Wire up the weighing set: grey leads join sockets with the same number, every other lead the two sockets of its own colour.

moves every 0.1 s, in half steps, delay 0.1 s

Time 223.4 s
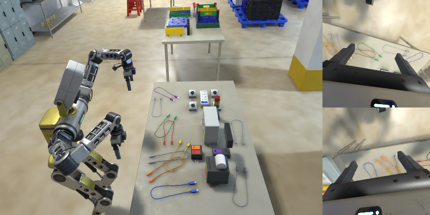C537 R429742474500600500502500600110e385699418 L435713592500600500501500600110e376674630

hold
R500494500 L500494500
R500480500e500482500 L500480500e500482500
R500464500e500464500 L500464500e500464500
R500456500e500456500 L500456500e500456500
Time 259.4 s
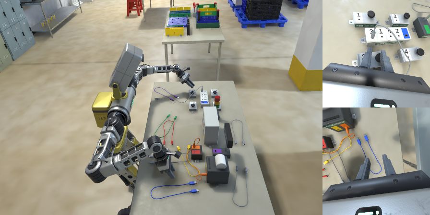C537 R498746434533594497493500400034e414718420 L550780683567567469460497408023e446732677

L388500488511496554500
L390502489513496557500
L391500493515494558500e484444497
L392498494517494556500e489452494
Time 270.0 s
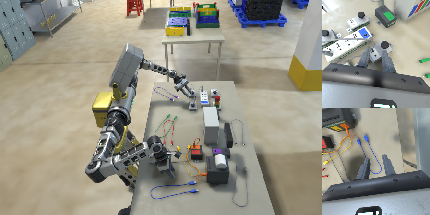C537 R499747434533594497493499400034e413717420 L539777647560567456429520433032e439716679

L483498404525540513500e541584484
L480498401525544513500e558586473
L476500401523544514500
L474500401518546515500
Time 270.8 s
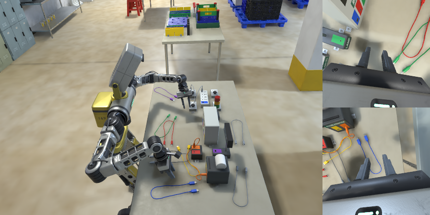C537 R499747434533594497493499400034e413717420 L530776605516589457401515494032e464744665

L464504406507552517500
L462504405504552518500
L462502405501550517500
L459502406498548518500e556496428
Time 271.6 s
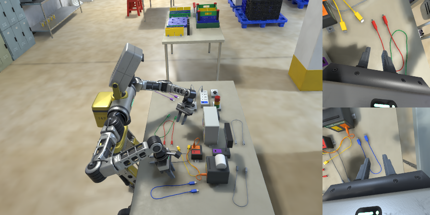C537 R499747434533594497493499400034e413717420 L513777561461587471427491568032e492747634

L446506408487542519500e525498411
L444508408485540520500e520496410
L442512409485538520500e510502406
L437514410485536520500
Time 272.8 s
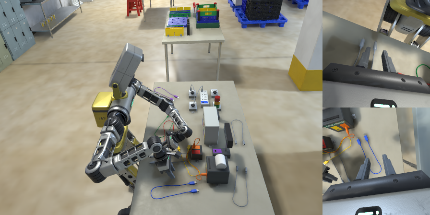C537 R498747434533594497493500400034e413717420 L477789514420559492490500600032e491753584

L500500500
hold
L497502501
L482510498500498500500
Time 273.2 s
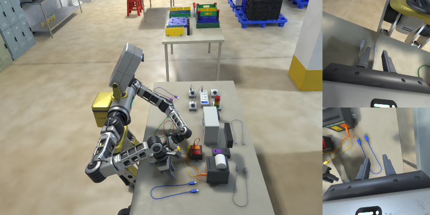C537 R499747434533594497493500400034e413717420 L476789514420559492490500600032e491753584

L465520497
L457528496500496500500
L459532497
L466536499
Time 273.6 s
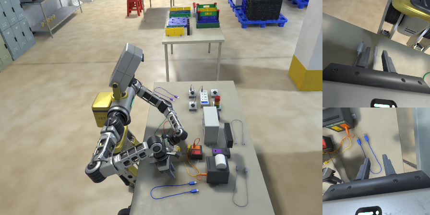C537 R499747434533594497493500400034e413717420 L469794513420559490488500599032e489757586

L475534498502498501500
L486528497
L494520500
L498510499
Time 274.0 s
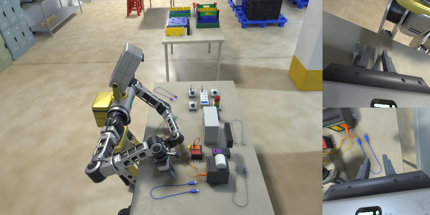C537 R499747434533594497493500400034e413717420 L464800513420559490487499599032e487761587

hold
hold
L500500500498500499468
hold
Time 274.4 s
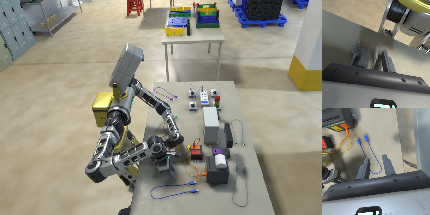C537 R499747434533594497493500400034e413717420 L464801513420559490487499599032e486762587

hold
hold
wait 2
L504482506
L510462514
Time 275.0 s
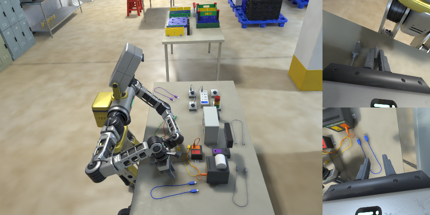C537 R499747434533594497493500400034e413717420 L464801513420559489487500599013e486762587

L521446539502500494500
L531442565504500489500
L538448589505500485500
L539460599506500483500
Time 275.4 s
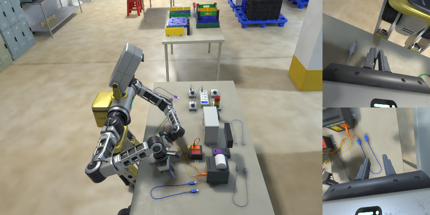C537 R499747434533594497493500400034e413717420 L468791521423563490487500599013e491758596

L541468606506500481500
L542474609506500481500
L541478611507500479500e508452597
L541482611508500477500e501444597
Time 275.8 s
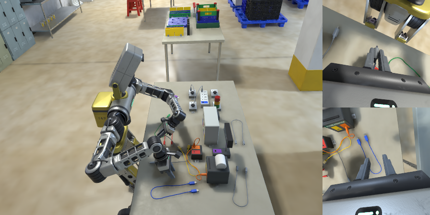C537 R499747434533594497493500400034e413717420 L477784543433574492486498599013e495752616

L541482611508500475500e490448594
L542482609508500475500e480452590
L542482609507500473500e474440590
L544482609507500473500e464444589
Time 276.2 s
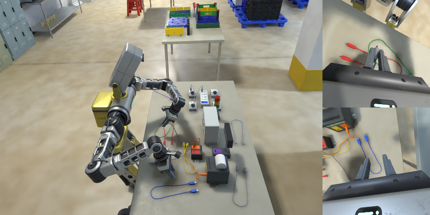C537 R499746434533594497493500400034e413717420 L485780564445584495485496599013e493741637

L543480611508498471500e454454582
L543480611508498471500e445464577
L544480609508498471500e441464569
L544480609508498471500
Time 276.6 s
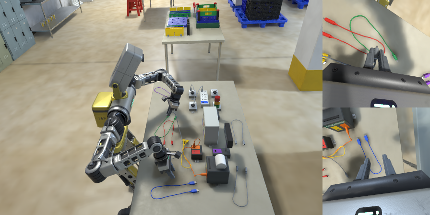C537 R499747434533594497493500400034e413717420 L495775591467594500482494598013e483730656

L544480609508498469500
L544478609508498469500
L544478609508498471500
L546478608506498470500
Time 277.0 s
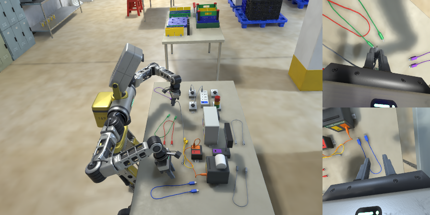C537 R499747434533594497493500400034e413717420 L504771614488599504479493598013e468724669

L546478608506498470500
L544476609506498470500
L544476609506498470500
L546478610506498470500
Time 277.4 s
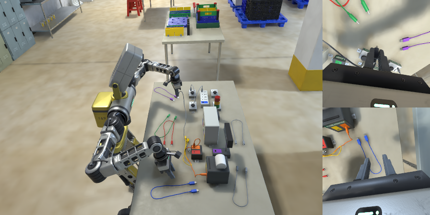C537 R499747434533594497493500400034e413717420 L514766638510599508477494597013e451720676

L552480604506498470500
L560486592505498472500
L583506555504498474500
L607524521504498474500
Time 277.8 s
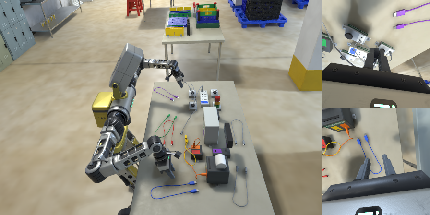C537 R498746434533594497493500400034e413717420 L525762660530595512475496597013e441717679

L617536497504500476500
L616540488501500477500
L613542485501500477500
L604546486503498480500
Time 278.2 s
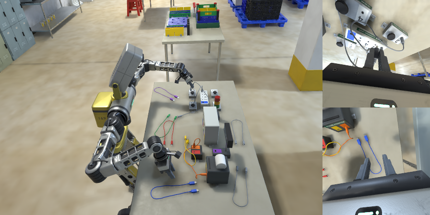C537 R499747434533594497493500400034e413717420 L548768663546588515473498596013e454722675

L576554487501498484500e553522473
L548560489499500489500e532518481
L524548491500500494500
L508536494
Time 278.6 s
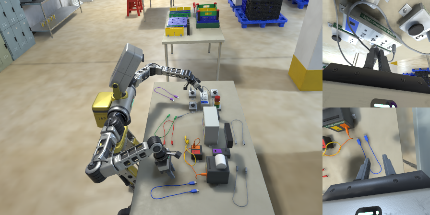C537 R499747434533594497493500400034e413717420 L565779661556581516473500596013e465727670

L501520496
hold
hold
hold
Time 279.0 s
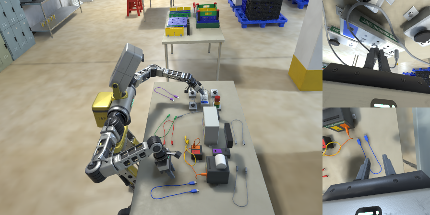C537 R499747434533594497493500400034e413717420 L566784661557581517472500596013e466729669

hold
hold
L500504500
L499508502
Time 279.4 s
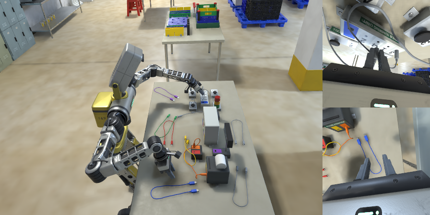C537 R499747434533594497493500400034e413717420 L566784660557581516472500596013e466729669

L499510502501500498500
L499510502
L500510500
L500510500
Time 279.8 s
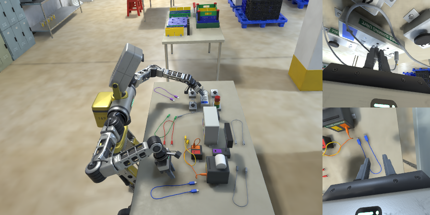C537 R499747434533594497493500400034e413717420 L566786661557580517473500596013e466730669

L500512500
L500512500
L498512499
L498516499
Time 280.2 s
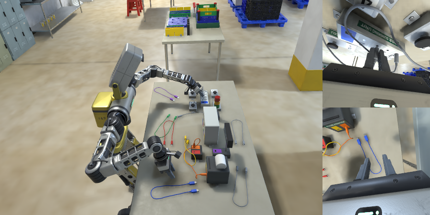C537 R498747434533594497493500400034e413717420 L566787661558580517472500596013e466730669

L498520499
L497526501
L496530501499500504500
L496534501
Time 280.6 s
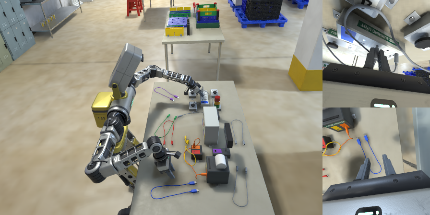C537 R498747434533594497493500400034e413717420 L566787661559579517472500596013e465731669

L496538501
L497532501
L496536501
L496536501
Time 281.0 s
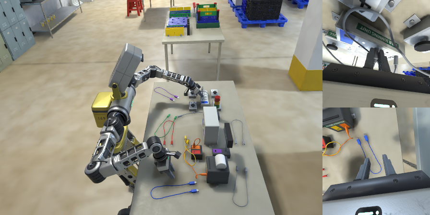C537 R498747434533594497493500400034e413717420 L566789661559579517472500596013e465731669

L496536501
hold
hold
L498518499
L500504500
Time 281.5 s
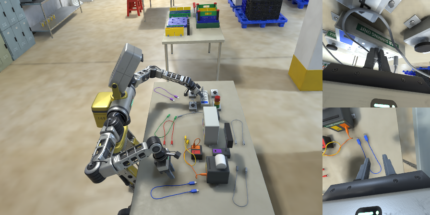C537 R498747433533594497493500400034e413717420 L566789661560578517472500596013e465731669

L500500500
L500500500499500502510
hold
hold
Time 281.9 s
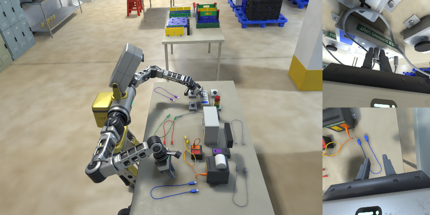C537 R498746434533594497493500400034e413717420 L566789661558580517472500596023e466731669

hold
L498496499
L489486494501500498500
L478470491499500496500
L461448483497500501500
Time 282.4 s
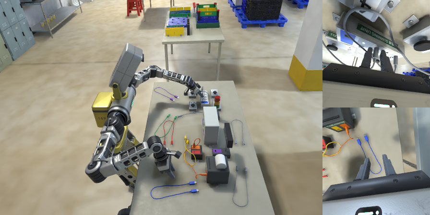C537 R499746434533594497493500400034e413717420 L565788660558580517472500596023e465730670

L450430473494498513509
L447434457488498530500
L447450442485500546500
L447468432482500555500
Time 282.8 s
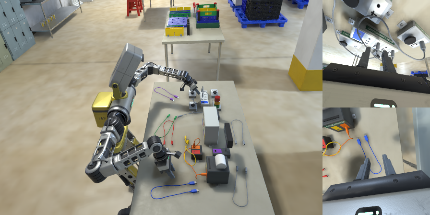C537 R498746434533594497493500400034e413717420 L555776655550585514471502596032e460725673

L448480428479498556500
L449492426479498558500
L448500428480498559500
L447508430480498559500
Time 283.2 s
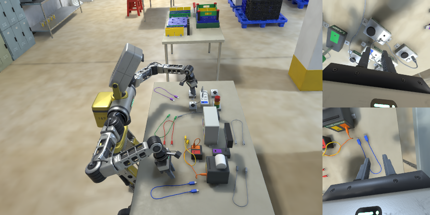C537 R498746434533594497493500400034e413717420 L544771640513599500469504595032e471725667

L449516430483498558500
L451530433483498558500
L453542440484498556500e542510455
L457550452486498548500e534508461
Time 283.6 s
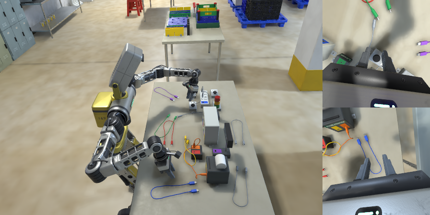C537 R498746434533594497493499400034e413717420 L534773627475596489466503594032e482728657

L465550465489498539500e524516466
L473546479492500525500e516522476
L482534490496500513500
L491518495
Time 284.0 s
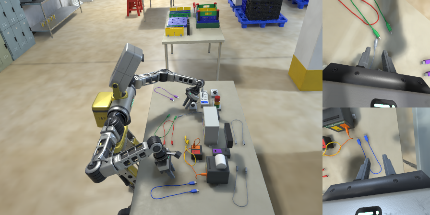C537 R499747434533594497493500400034e413717420 L525785617444580479465500594032e488731650

hold
L500500500500500500500
hold
L498502499
L485516495500498500500
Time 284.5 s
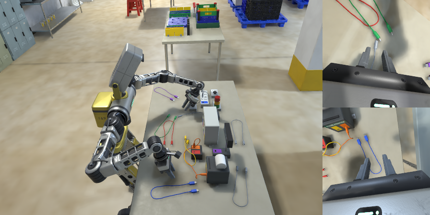C537 R499747434533594497493500400034e413717420 L524787616443579478464500593032e488732649

L472530491
L468540489500498500500
L470542490500496500500
L475542492
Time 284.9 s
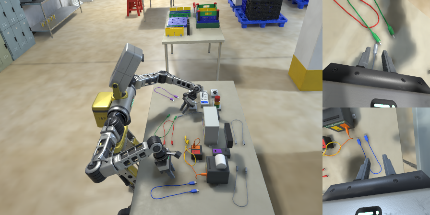C537 R498746434533594497493500400034e413717420 L519792615443579478463500593032e485734652

L483540494
L491532497
L496520499
L498510499
